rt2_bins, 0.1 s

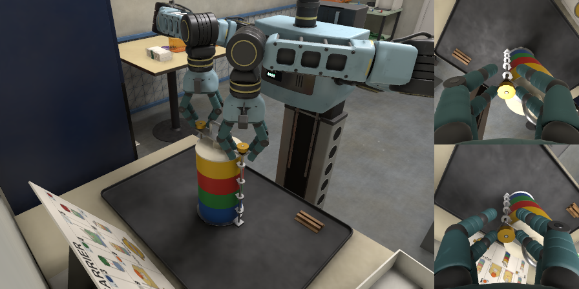R 446 -18 257, 0 0 -100, -64 76 0, 25, tips 19 -21 131, 19 20 131, -19 20 132, -19 -21 131. L 474 149 257, -1 0 -100, 64 -76 -1, 24, tips 19 21 131, 19 -20 131, -19 -20 131, -19 20 131. Base. Camera 891 513 629, -57 -61 -55, -73 69 0

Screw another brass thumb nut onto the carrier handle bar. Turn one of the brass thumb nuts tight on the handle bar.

0 130 126 128 128 128 172 181 128 128 128 128 128 128 128 128 128 128 128 128 125 130 128 128 127 172 181 128 128 128 128 128 128 128 127 128 128 129 128 128 128 128
